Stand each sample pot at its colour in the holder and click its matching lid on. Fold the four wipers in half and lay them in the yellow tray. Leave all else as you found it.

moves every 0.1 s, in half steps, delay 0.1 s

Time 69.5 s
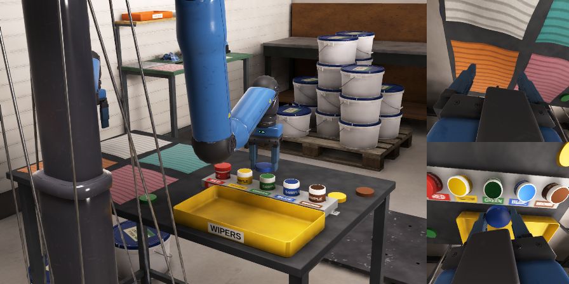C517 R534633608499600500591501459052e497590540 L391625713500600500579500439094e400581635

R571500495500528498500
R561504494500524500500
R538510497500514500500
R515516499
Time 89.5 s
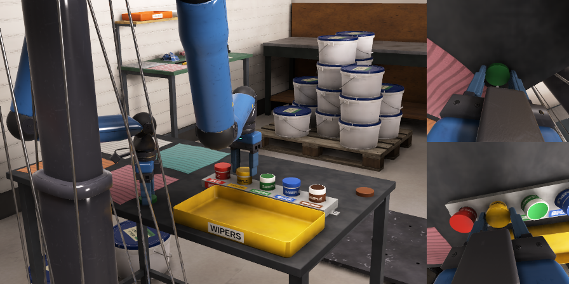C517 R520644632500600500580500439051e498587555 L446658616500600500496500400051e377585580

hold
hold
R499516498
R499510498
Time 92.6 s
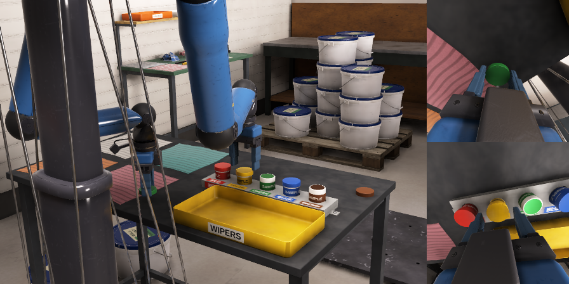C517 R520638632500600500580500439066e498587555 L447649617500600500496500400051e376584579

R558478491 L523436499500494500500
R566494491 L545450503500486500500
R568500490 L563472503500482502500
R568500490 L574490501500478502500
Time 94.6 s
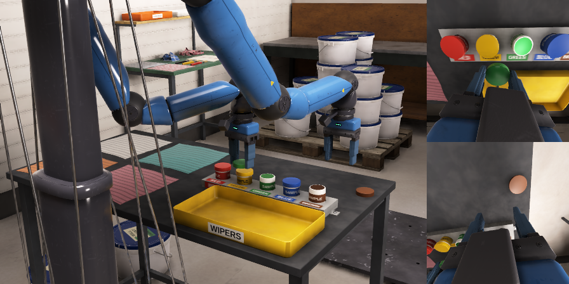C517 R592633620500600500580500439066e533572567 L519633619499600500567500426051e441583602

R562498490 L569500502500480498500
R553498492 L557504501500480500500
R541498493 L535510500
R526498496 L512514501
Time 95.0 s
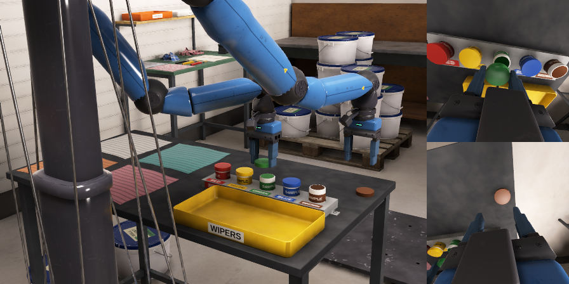C517 R606633618500600500580500439066e543563569 L534633619499600500579501438051e456575604

R511498497 L500510500500500498500
hold
hold
L500500500
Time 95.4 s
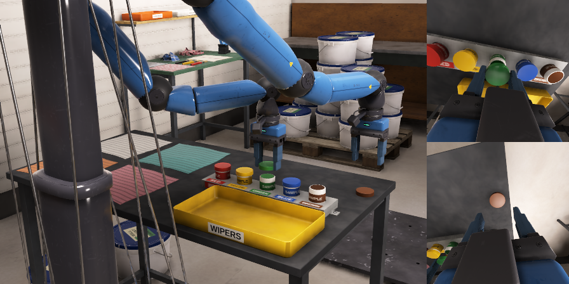C517 R609633617500600500580500439066e546560570 L536635619500600500580500439051e457574604

hold
hold
L500504500
L498510500
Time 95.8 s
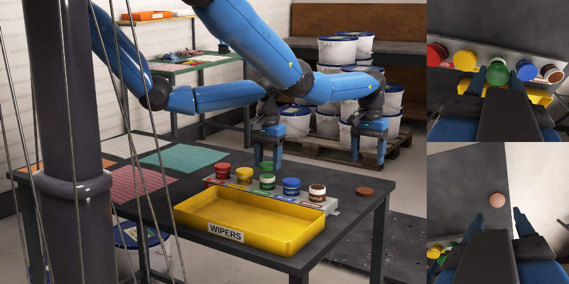C517 R609633617500600500580500439066e546560570 L536636619500600500580500439051e457574604

L496514499
L498516500
L500516500
L500514500
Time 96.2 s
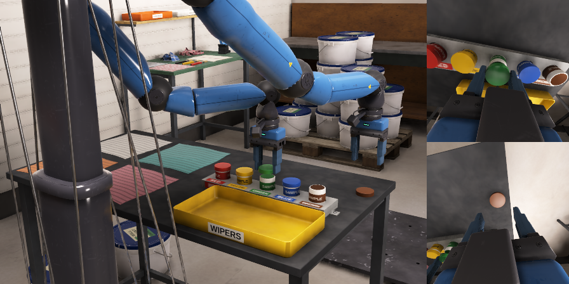C517 R609633617500600500580500439066e546560570 L536638619500600500579500439051e457574604

L500514500
L500516500
L498516500
L500514500
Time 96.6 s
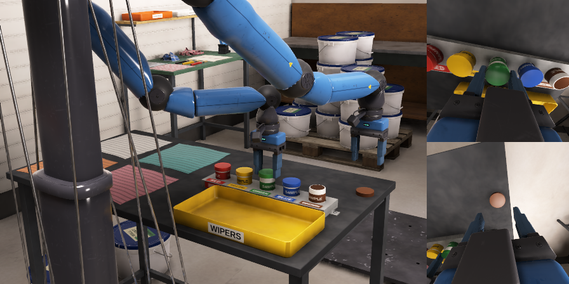C517 R609633617500600500580500439066e546560570 L536642619500600500579500439051e458574605

L498514500
L500514500
L500520500
L498524500
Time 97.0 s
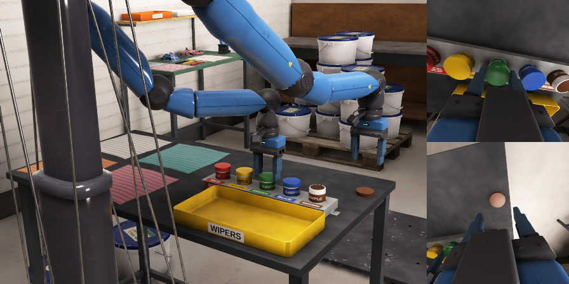C517 R609633617500600500580500439066e546560570 L536644619500600500580500439051e458573605

L498524500
hold
hold
hold
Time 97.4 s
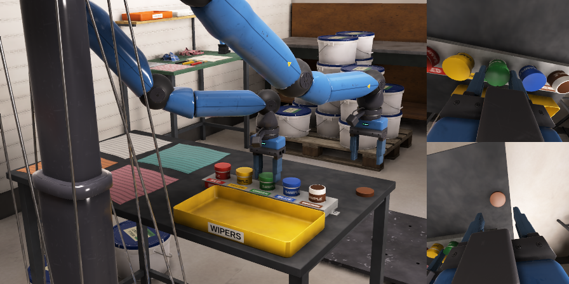C517 R609632617500600500580500439066e546560570 L536645619500600500580500440052e459573605

L498512500
L498508500
L498500500
L498494500
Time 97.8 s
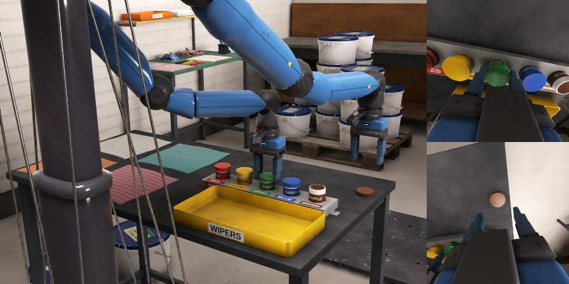C517 R609633617500600500580500439066e546560570 L536645619500600500580500439051e458573605

L498488500
L498484500
hold
hold
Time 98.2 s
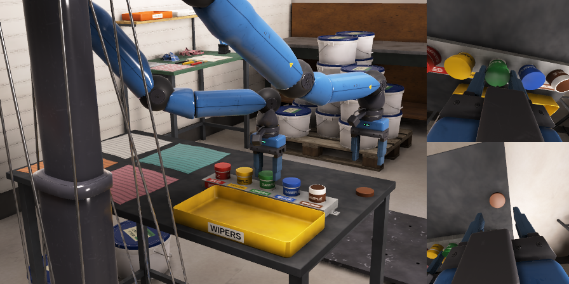C517 R609633617500600500580500439066e546560570 L536643619500600500579500439051e458574605

hold
L500498498
hold
hold
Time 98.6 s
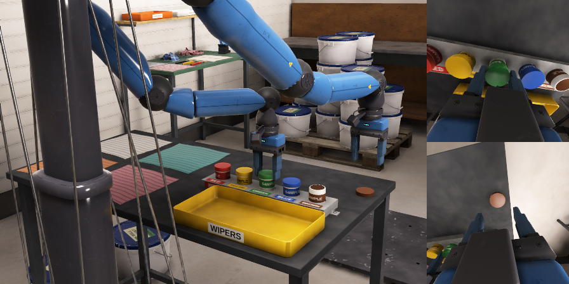C517 R609633617500600500580500439066e546560570 L536643619500600500580500439051e458574605

hold
L499496498
hold
hold
hold
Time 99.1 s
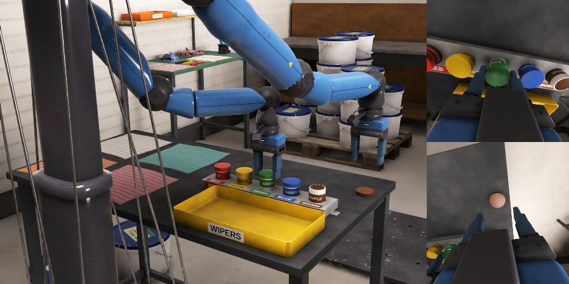C517 R609633617500600500580500439066e546560570 L536643619500600500579500439051e458574604

L498504500
L498508500
L499510498
L499510498
hold
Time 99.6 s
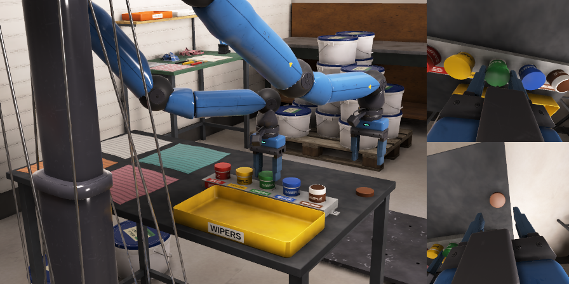C517 R609633617500600500580500439066e546560570 L536644619500600500580500439051e458574604

hold
hold
L499500498500500500513
hold
hold
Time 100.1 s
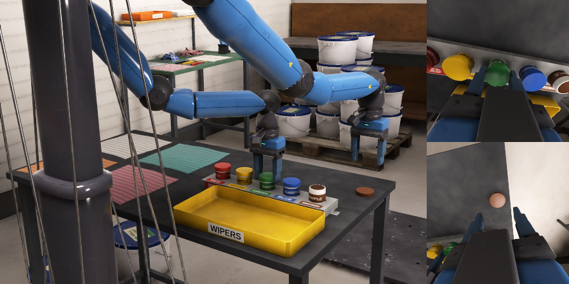C517 R609633617500600500580500439066e546560570 L536645619500600501579500439051e458574604

hold
hold
hold
hold
hold
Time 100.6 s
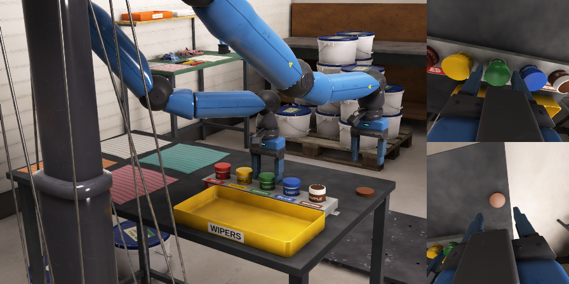C517 R609633617500600500580500439066e546560570 L536645619500600500579500439064e458574604

hold
hold
L500500502
hold
L500500502
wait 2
L500490500
L498476500
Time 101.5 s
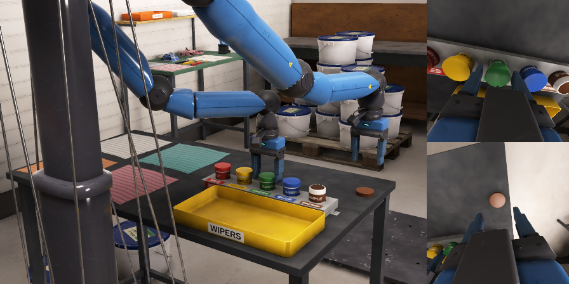C517 R609633617500600500580500439066e546560570 L536645619500600500579500439064e458573605

L498458501
L495446503500502500500
L486452509500510502500
L475464517500520502497
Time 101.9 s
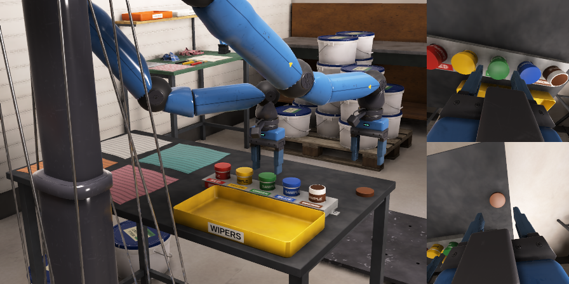C517 R609633617500600500580500439066e546560570 L535637620500600500579500439064e456575605

L470478524500528500500
L467488525500534500500
L467494527500534500500
L465494526500534500500
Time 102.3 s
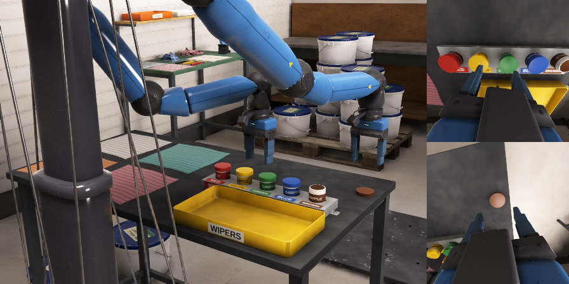C517 R609633617500600500580500439066e546560570 L529631624500600500565500424064e451578606

L465496526500534500500
L465496526500534502497
L464494528500534502500
L462496528500534500500
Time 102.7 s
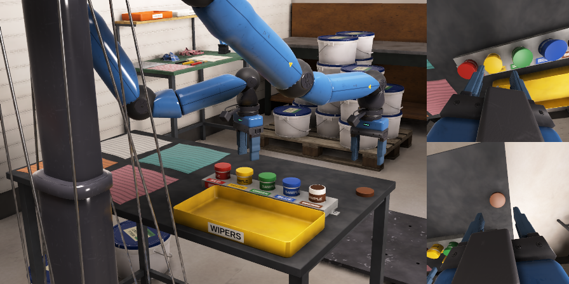C517 R609633617500600500580500439066e546560570 L522630630500600500546500411058e445581607

L464496528502534500500
L465494526502534500500
L464494528500532500500
L462496528500534500496
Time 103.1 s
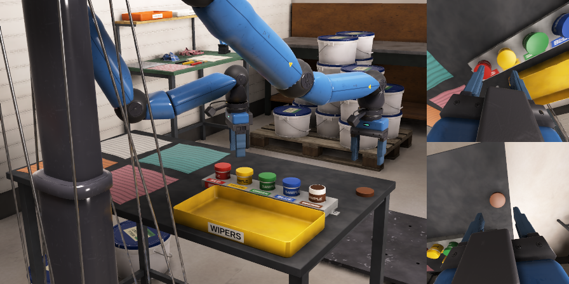C517 R609633617500600500580500439066e546560570 L514629636500600500521500402058e440583608

L464496528500534500500
L465496526500534502495
L465494526500534502500
L464494528502534500500
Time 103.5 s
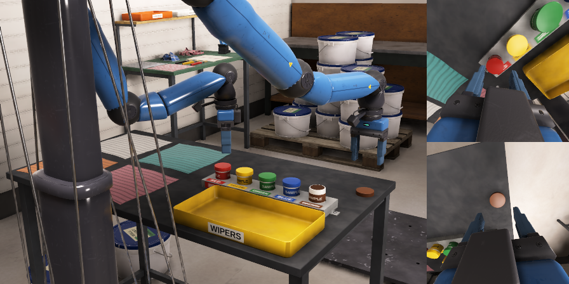C517 R609633617500600500580500439066e546560570 L505628643500600499492499400053e435585609

L462496528502534500500
L463494526500534500500
L464494528500532500500
L464496528500532500497
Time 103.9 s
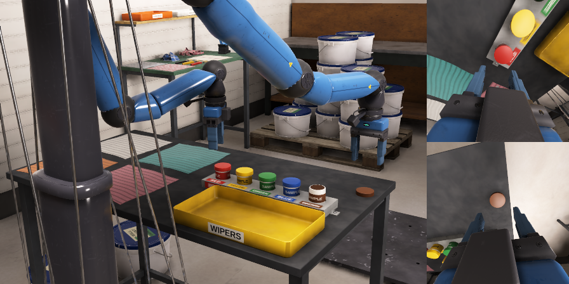C517 R609633617500600500580500439066e546560570 L497627649500600500466500406053e430586609

L467496525500532500500
L472496522500528500500
L477496517502520500500
L485498511501514502500
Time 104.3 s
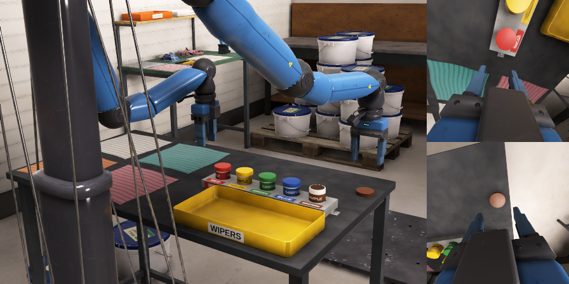C517 R609633617500600500580500439066e546560570 L491626654500600500447500415053e427587610

L493500504
L498498501500502500500
hold
L500500498
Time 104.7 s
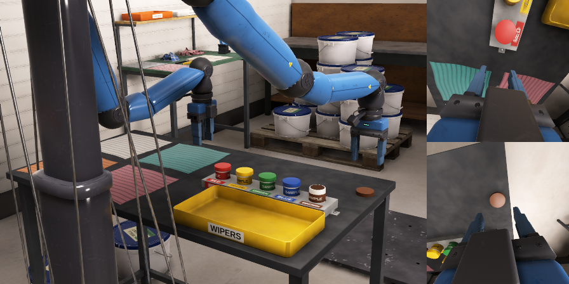C517 R609633617500600500580500439066e546560570 L488626656500600500439500420050e426587610

hold
hold
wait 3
R500504500 L500504500
R500516500e500518500 L500518500e500518500
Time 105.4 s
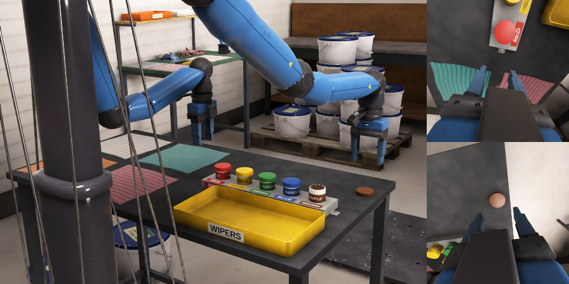C517 R609633617500600500580500439066e546560570 L488626656500600500439500421050e426587610

R500532500e499538498 L499534498e500536500
R498546500e500546498 L498544500e498544500
R500548500e502540500 L502546500e500542500
R500542500e500540500 L500542500e500540500
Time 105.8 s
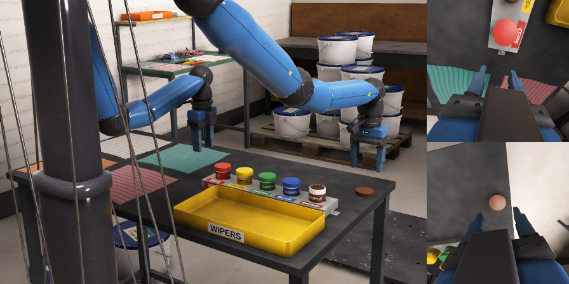C517 R609640617500600500580500439066e546566570 L488633656500600500439500421050e426593610

R500530500e499542498 L500530500e502538500
R500514500e499526498 L500514500e502522500
hold
hold
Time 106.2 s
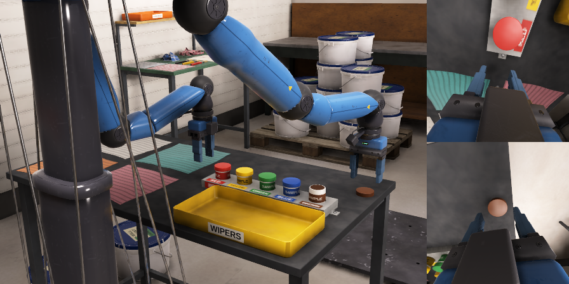C517 R609647617500600500580500439066e546574570 L488640656500600500439500421050e426601610

hold
hold
R500508500
R498518500
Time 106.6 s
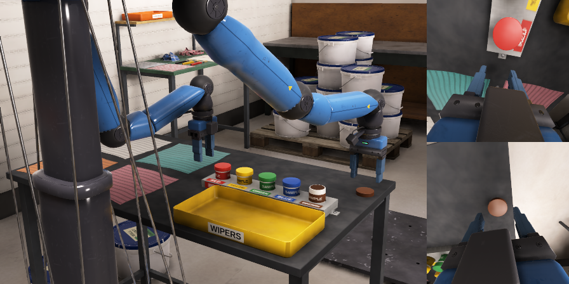C517 R609646617500600500580500439066e546574570 L488640656500600500439500421050e426601610

R498526500
R498530500
R500530500
R500530500
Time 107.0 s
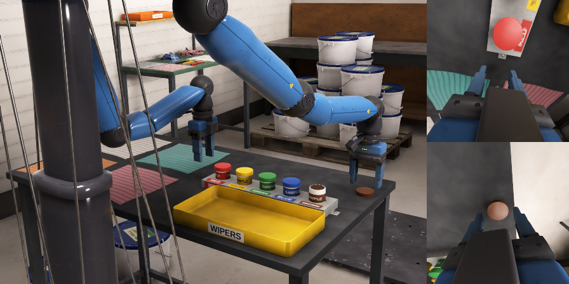C517 R609652617500600500580500439066e547572571 L488640656500600500439500421050e426601610

R500526500
R500520500
R500510500
R500502500
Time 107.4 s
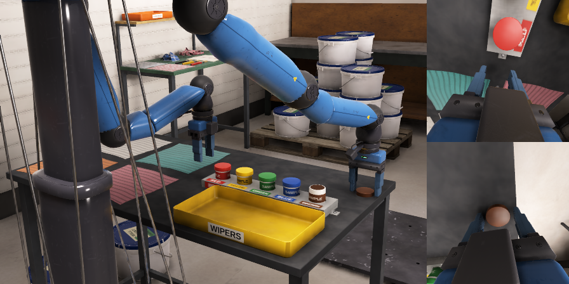C517 R609657617500600500580500439066e550567573 L488640656500600500439500421050e426601610

hold
R500500500500500500460
R500500500500500500460
R500500500500500500460
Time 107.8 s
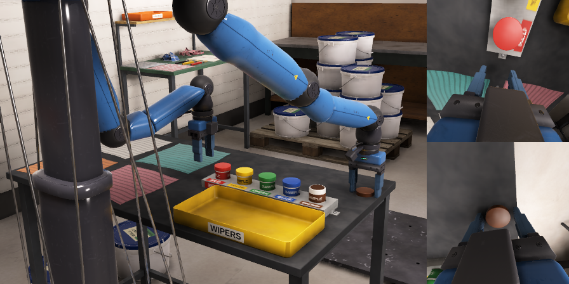C517 R609658617500600500580500439066e551566574 L488640656500600500439500421050e426601610

hold
R500500500500500500460
R500500500500500500490
R500500500500500500490
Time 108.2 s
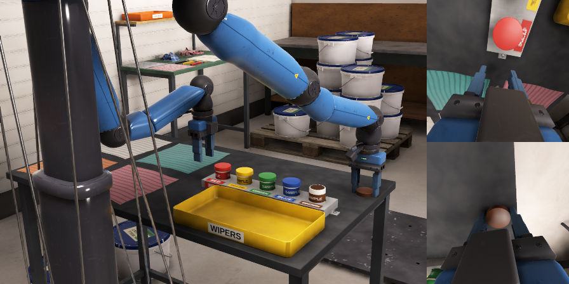C517 R609658617500600500580500439052e551565574 L488640656500600500439500421050e426601610

R500500500500500500490
hold
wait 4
R500494500e495504495 L498494500
R500482500e495492495 L498482500e500484500
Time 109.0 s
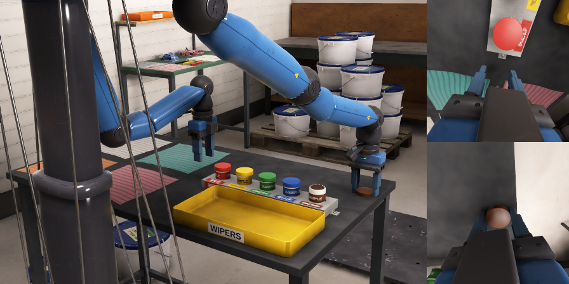C517 R609658617500600500580500439052e551565574 L488639656500600500439500421050e426601610

R499468498e495476495 L500468500e500468500
R499454498e493472494 L500454500e502458500
R499450498e492474492 L500450498e502458500
R498454500e495470497 L500454498e502460500
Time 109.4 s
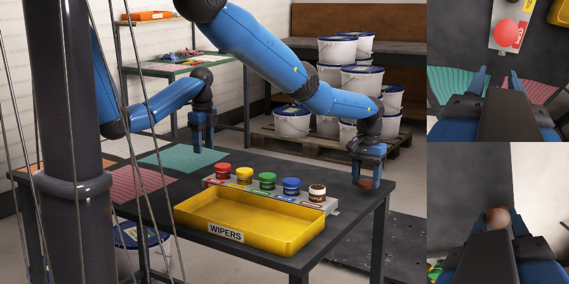C517 R609650617500600500580500439052e550562573 L488631656500600500439500421050e426595610

R498460500e499464498 L500460500e500460500
R500462500e502458500 L500464502e498460500
R500468500e507450504 L498470500e498460500
R500482500e511450507 L498482500e497470497
